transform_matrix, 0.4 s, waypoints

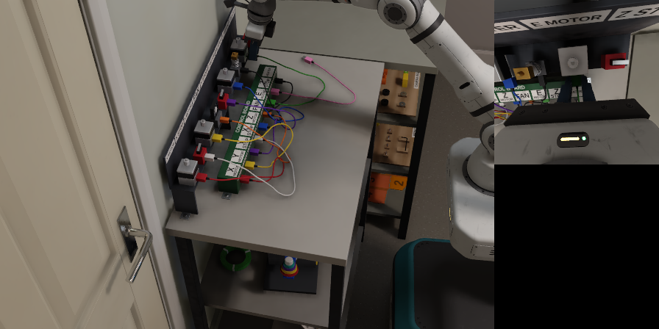R 716 -253 110, 17 -2 -98, -11 -99 0, 18. Base. Camera 438 1260 1314, 14 -66 -73, -99 -15 -6
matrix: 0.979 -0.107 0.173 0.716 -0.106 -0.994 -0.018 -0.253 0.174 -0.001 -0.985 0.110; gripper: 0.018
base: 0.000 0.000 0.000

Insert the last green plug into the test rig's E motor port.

matrix: 0.974 -0.106 0.200 0.731 -0.103 -0.994 -0.025 -0.256 0.201 0.004 -0.980 0.110; gripper: 0.000
